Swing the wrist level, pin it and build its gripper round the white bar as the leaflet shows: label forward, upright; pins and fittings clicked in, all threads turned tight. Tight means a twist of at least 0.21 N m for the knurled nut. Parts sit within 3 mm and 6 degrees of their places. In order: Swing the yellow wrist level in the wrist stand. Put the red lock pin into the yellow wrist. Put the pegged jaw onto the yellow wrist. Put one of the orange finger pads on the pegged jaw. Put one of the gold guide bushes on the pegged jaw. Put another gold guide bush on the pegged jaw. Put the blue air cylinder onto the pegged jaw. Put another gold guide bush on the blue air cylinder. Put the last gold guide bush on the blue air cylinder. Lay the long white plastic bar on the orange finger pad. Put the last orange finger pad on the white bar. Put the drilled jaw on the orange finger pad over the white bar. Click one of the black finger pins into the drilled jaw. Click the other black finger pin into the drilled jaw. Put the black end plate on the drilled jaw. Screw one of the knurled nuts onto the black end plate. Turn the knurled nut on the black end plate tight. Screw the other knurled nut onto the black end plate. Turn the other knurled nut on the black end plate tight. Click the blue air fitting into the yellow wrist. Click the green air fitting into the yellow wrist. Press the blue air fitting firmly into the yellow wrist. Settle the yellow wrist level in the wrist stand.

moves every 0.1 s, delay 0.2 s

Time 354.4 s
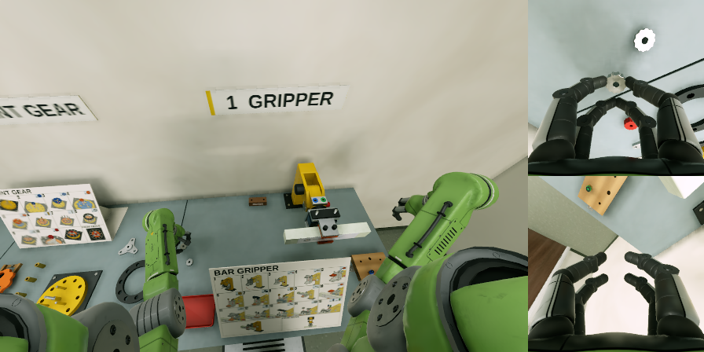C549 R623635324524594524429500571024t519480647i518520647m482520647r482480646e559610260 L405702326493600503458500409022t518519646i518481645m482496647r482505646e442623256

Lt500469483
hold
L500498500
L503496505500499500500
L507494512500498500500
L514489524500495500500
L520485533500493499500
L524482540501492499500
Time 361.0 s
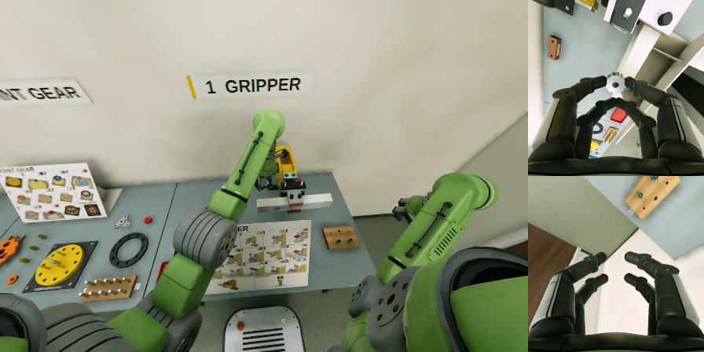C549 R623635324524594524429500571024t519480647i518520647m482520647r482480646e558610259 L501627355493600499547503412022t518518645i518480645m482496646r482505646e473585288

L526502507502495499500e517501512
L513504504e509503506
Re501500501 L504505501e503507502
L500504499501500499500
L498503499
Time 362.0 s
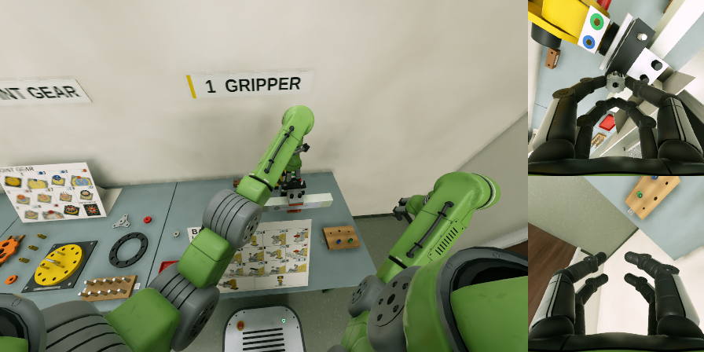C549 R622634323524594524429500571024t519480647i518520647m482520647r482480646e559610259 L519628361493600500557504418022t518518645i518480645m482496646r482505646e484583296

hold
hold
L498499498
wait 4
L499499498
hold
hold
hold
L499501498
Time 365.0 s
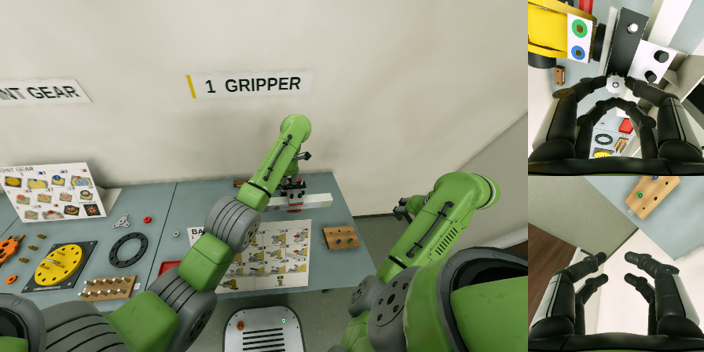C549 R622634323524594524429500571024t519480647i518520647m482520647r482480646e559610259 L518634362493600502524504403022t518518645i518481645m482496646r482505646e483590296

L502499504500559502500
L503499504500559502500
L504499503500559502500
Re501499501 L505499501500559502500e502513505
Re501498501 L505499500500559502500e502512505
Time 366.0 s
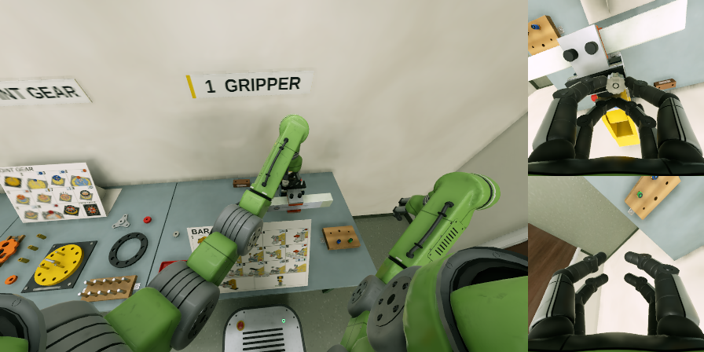C549 R622634323524594524429500571024t519480647i518520647m482520647r482480646e558610259 L522634366502600510406499534021t518518645i518481645m482496646r482505646e484601298

L503499493500559502500
L501499492500559502500
L500499492500559502500
L499499492500559502500
L497499492500558502500
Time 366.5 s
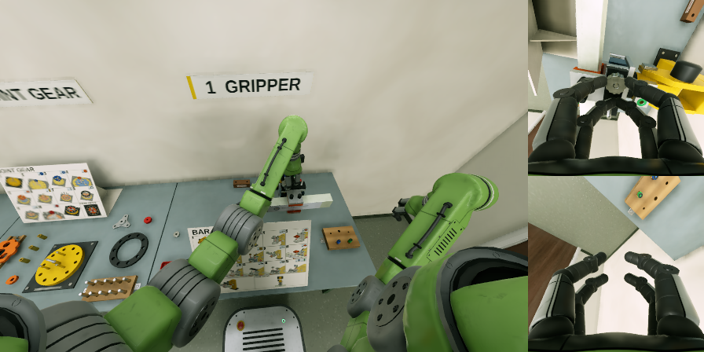C549 R622635323524594524429500571024t519480647i518520647m482520647r482480646e558611259 L525635363506600504486497599021t518518645i518481645m482496646r482505646e485603299

L496499492500558502500
L494499493500559502500
L494499494499557502500
L494499495499548501500
L495499496500536501500
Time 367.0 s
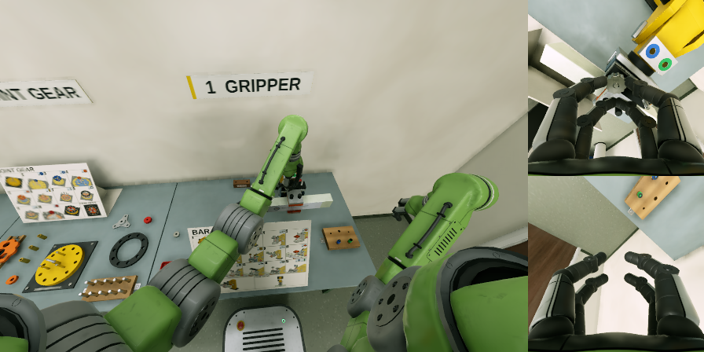C549 R622635323524594524429500571024t519480647i518520647m482520647r482480646e558610259 L524635360503600498580498559021t518518645i518481645m482496646r482505646e485601299

L497499497500520500500
L498499498500507500500t500476489i500536480m500537474r500464475
Lt500492497i500514495m500514493r500486493e499495498
Lt500501500i500500501m500499500r500500501
Lt500501500i500499500r500501500
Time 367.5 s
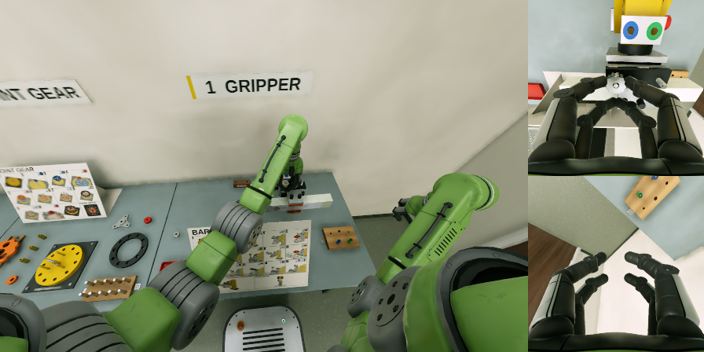C549 R622635323524594524429500571024t519480647i518520647m482520647r482480646e558610259 L522635359500600496600500508021t519518645i518481645m482496647r482505646e484599298

L499500498t500501500i500499500m500499500r500501500
Lt500501499i500499499m500499499r500502499
Lt500505500i500495500m500494499r500506499
Lt500512500i500489500m500485499r500516499
Lt500509501m500481500r500518500
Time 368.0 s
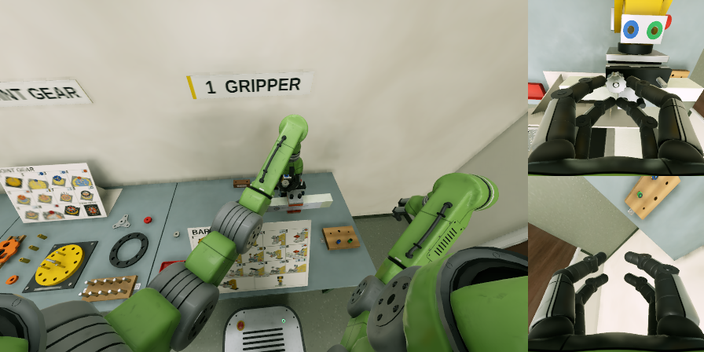C549 R622635323524594524429500571024t519480647i518520647m482520647r482480646e558610259 L522635359500600496600500509028t519522646i518478646m482493647r482508647e484598298

Lt500504501i500496501
L499499499500498500500t500498500i500502500
L500498498500487500500t500496500i500504500
L502496497501474499500t500496500i500504500
L505496498501459498500
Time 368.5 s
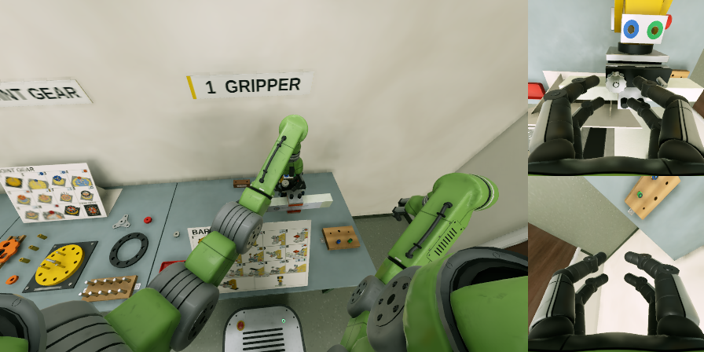C549 R622635323524594524429500571024t519480647i518520647m482520647r482480646e558610259 L522635359500600496600500510045t519531646i518469647m482474647r482526646e484598298

L506496501500448498500
L505497504500443498500
L504498506500442498500
L502499506500442498500
L501499507501442498500
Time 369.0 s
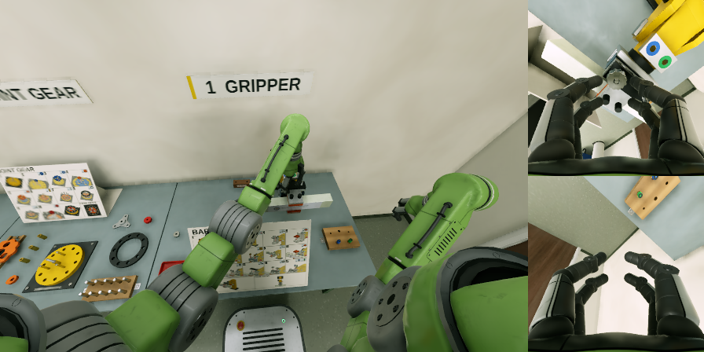C549 R622635323524594524429500571024t519480647i518520647m482520647r482480646e558610259 L525634360505600499565498576038t519527646i518473646m482473647r482527646e484595297

L499499506501442498500
L497499506501442498500
L495498506501442498500
L494498506500442498500
L493499504500442498500
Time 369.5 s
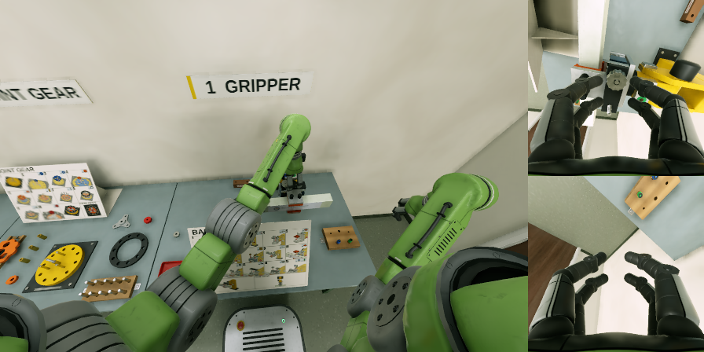C549 R622635323524594524429500571024t519480647i518520647m482520647r482480646e558610259 L525634364506600506464497593038t519527646i518473646m482473647r482527646e483591296

L492499503501442498500
L492499501501443498500e500498498
L491499499500443498500e500500501
L491499497500442498500e500500500
L491499496501441498500e500500501
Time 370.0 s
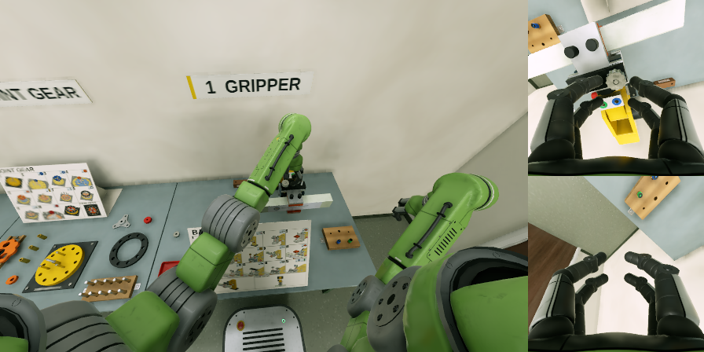C549 R622635323524594524429500571024t519480647i518520647m482520647r482480646e558610259 L522634367500599510401499513038t519527646i518473646m482473647r482527646e483587295

L492500494501442498500e500500500
L493499493500442498500e500498501
L495499492500442498500e501498502
L496500491500442498500e500500502
L498499491500442498500e500499502
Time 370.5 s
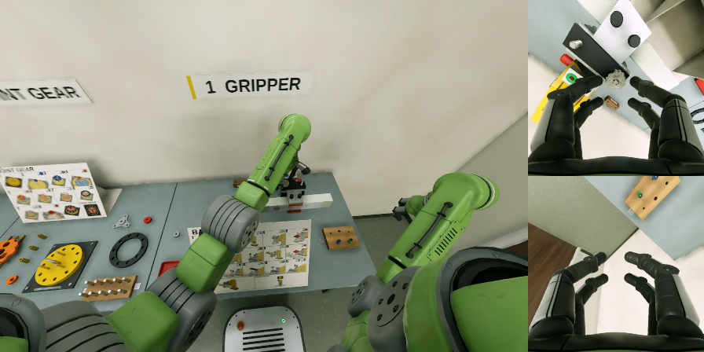C549 R622635323524594524429500571024t519480647i518520647m482520647r482480646e558610259 L518634365494600508441503419038t519527646i518473646m482473647r482527646e483587295

L499499491500441498500e500498502
L501499491500441498500e500498501
L502500491501442498500e500498501
L504501492501442498500e500500501
Re501501501 L506502493500444498500e500497500
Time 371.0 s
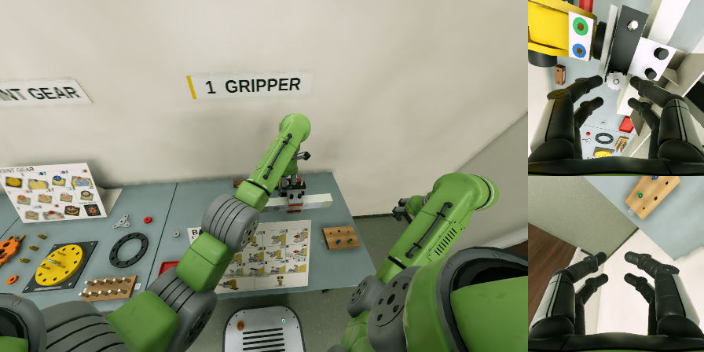C549 R622635323524594524429500571024t519480647i518520647m482520647r482480646e558610259 L518634361494600500543503410038t519527646i518473646m482473647r482527646e483586295

L505503495500452498500e500500502
L503502497500464499500e500501502
L501502498500480499500
hold
hold
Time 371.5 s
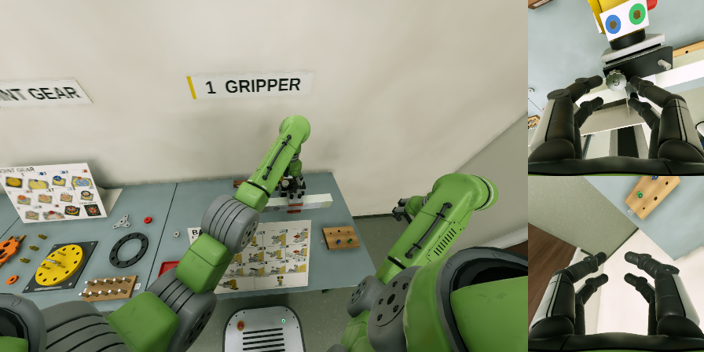C549 R622635323524594524429500571024t519480647i518520647m482520647r482480646e559611259 L520635358498600497598501478038t519527646i518473646m482473647r482527646e482586295

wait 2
L499499499
Lt500498500i500503500m500503500r500498500
Lt500496500i500505500m500505500r500496500
L499499499t500496500m500505500r500496500
Lt500496500i500505500m500505500r500496500
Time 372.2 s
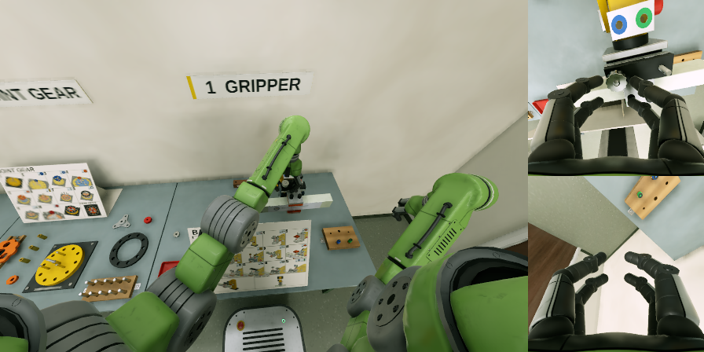C549 R622635323524594524429500571024t519480647i518520647m482520647r482480646e559611259 L521636358499600497599501484033t519525646i518476646m482475647r482525646e482586295

Lt500496500i500505500m500505500r500496500
Lt500496500i500505500m500505500r500496500
Lt500501500i500499500m500505500r500496500
Li500499500m500505500r500496501
Lm500505500r500496501
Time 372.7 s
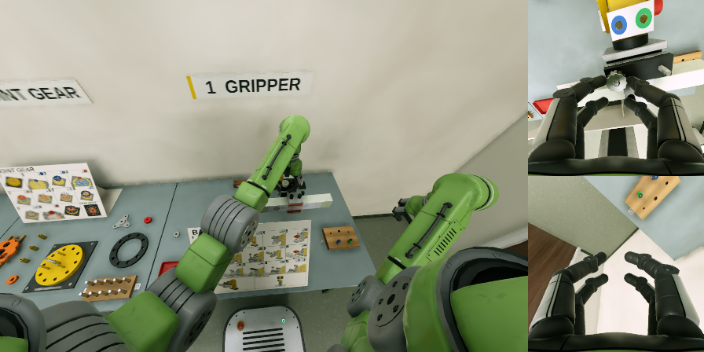C549 R622635323524594524429500571024t519480647i518520647m482520647r482480646e559611259 L521635358499600497599501484026t519521647i518479647m482482647r482520646e482586295

Lm500505500r500495500
Lm500505500r500494500
Lm500505500r500494500
Lm500505500r500494500
Lm500506500r500494500
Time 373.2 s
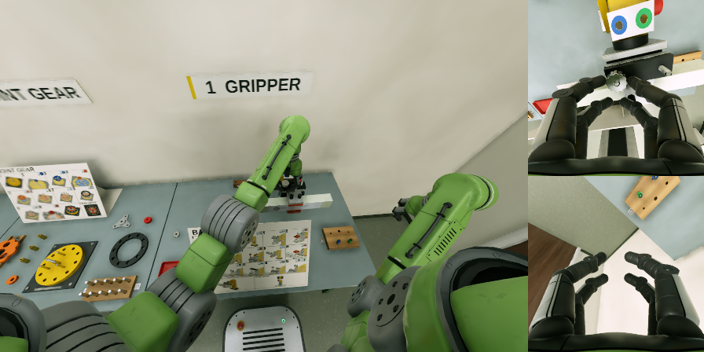C549 R622635323524594524429500571024t519480647i518520647m482520647r482480646e559611259 L521635358499600497599501484029t519523647i518478647m482489647r482513647e482586295

Lr500494500
Lt500486495i500520492m500518490r500482490
Lt500473488i500538480m500534476r500466476
Lt500465481i500548468m500543462r500457462
L499498498500502500500i500546470m500542465r500458465
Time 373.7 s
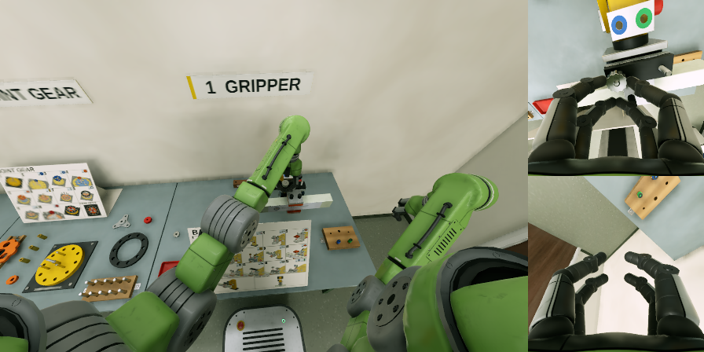C549 R622635323524594524429500571024t519480647i518520647m482520647r482480646e559611259 L521636358499600497599501484024t519520646i518481646m482495646r482506646e482586295

L498498499500513500500m500541465
L496498500500527501500
L494498501500541501500t499468482
L493498503501552502500
L493498504501557502500
